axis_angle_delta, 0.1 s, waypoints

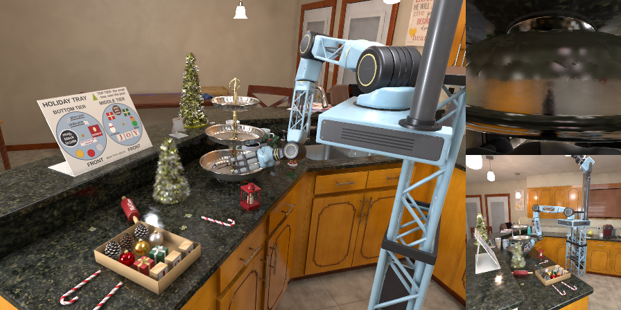R 670 -216 100, 93 3 -37, -1 100 4, 94, tips 0 -62 176, 30 99 175, 0 55 178, -30 99 175. Base. Camera -94 1044 681, 52 -78 -35, -83 -56 1

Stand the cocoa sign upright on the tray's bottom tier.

position: 0.0 0.0 0.0; rotation: -0.01 -0.66 0.75 0.3; gripper: 8.0; thumb: 0.0 0.9 0.0; index: 0.0 0.0 0.0; middle: 0.0 -1.2 -0.1; ring: 0.0 0.0 0.0
base: 0.0 0.0 0.0
